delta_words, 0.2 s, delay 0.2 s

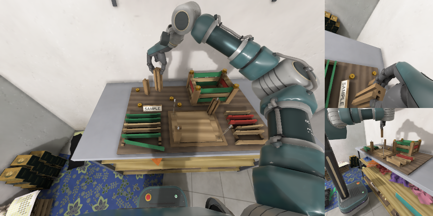R -28 277 448, 0 100 1, -87 0 48, 23, tips 15 26 124, 24 64 126, 7 65 125, -10 42 56, -22 41 51. Base. Camera 1364, -1 78 63, 100 2 0

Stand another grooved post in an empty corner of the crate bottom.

R right 64 up 3 near 47 ccw 25 close 15t501515496i499493498m500495498r499499501l501499501 B500500500
